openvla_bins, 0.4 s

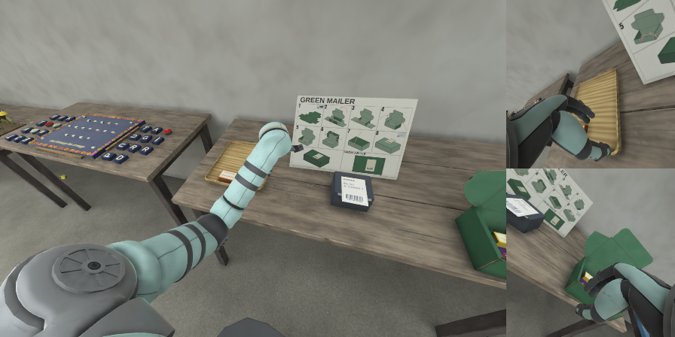R 513 217 304, 15 63 76, 55 -69 47, 22, tips 13 22 104, 18 57 105, 4 57 105. L 44 -7 664, 7 73 68, 37 61 -70, 47, tips 13 -9 105, 18 -69 106, 4 -70 105. Base. Head 31 36. Camera 1358, -8 -73 -68

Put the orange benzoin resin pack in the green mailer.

127 128 128 128 128 128 69 128 128 128 128 128 128 128 128 128 82 122 153 132 167 163 205 128 134 128 128 122 128 128 123 128 128 128 128 128 128
